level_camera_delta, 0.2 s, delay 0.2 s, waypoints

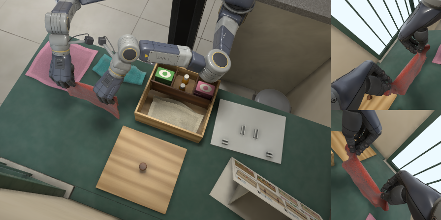R -302 933 463, 0 100 0, -7 0 -100, 0, tips 15 38 125, 22 52 126, 3 49 127, -12 47 121, -28 49 109. L -159 906 401, 0 100 0, 70 0 72, 0, tips 14 -36 125, 24 -48 125, 2 -48 126, -13 -46 122, -27 -49 110. Base. Camera 1130, 6 93 36, 100 -7 0

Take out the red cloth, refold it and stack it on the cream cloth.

R501508503t503524491i498486494m501492496r500500500l501500500 L501504503500500500501t503474490i495512495m502507496l500499500 B500500500
